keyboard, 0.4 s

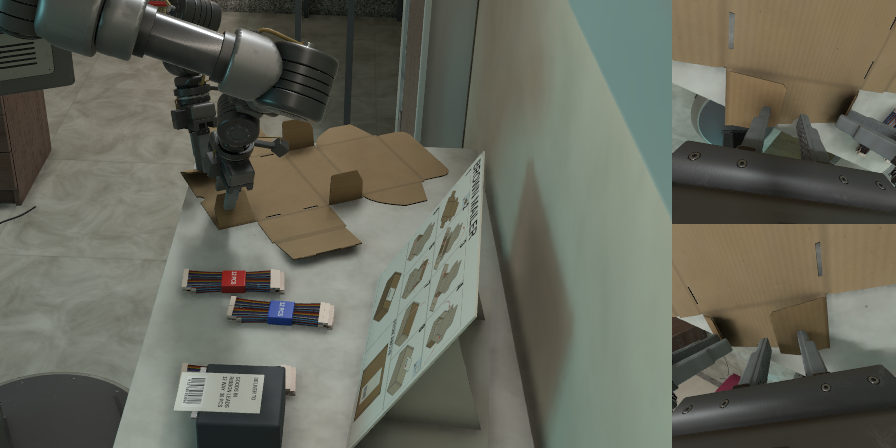R -176 966 1592, -16 93 33, 39 37 -84, 35. L -226 966 1698, 16 93 -34, 40 -38 -84, 35. Base. Camera 1010, 2 54 84, 100 -3 0

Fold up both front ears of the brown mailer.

R> a1 f5 w1 L> f5 s2
